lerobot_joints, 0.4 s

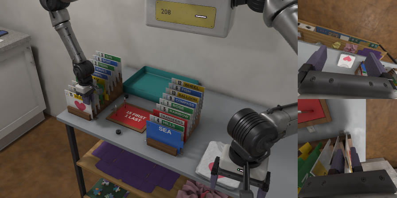R joints -9 76 -75 105 12 -29 -7, 71 -465 122, 0 0 -100, 99 -13 0, 18. L joints 51 45 -56 95 63 -95 41, 536 289 387, 0 0 -100, 0 -100 0, 94. Torso joints 653. Base. Camera 1016 275 943, -75 -33 -57, -40 92 0
{"right_j1.pos": -8.9, "right_j2.pos": 76.5, "right_j3.pos": -74.5, "right_j4.pos": 105.3, "right_j5.pos": 12.1, "right_j6.pos": -29.4, "right_j7.pos": -7.0, "right_grip.pos": 20, "left_j1.pos": 50.5, "left_j2.pos": 44.8, "left_j3.pos": -56.3, "left_j4.pos": 94.8, "left_j5.pos": 63.4, "left_j6.pos": -95.3, "left_j7.pos": 40.5, "left_grip.pos": 100, "t1.pos": 652.7, "forward.pos": 0.0, "left.pos": 0.0, "turn_left.pos": 0.0}

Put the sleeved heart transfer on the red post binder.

{"right_j1.pos": -8.9, "right_j2.pos": 76.5, "right_j3.pos": -74.5, "right_j4.pos": 105.3, "right_j5.pos": 12.1, "right_j6.pos": -29.4, "right_j7.pos": -7.1, "right_grip.pos": 0, "left_j1.pos": 50.5, "left_j2.pos": 44.8, "left_j3.pos": -56.3, "left_j4.pos": 94.8, "left_j5.pos": 63.4, "left_j6.pos": -95.3, "left_j7.pos": 40.5, "left_grip.pos": 100, "t1.pos": 652.7, "forward.pos": 0.0, "left.pos": -0.2, "turn_left.pos": 0.0}
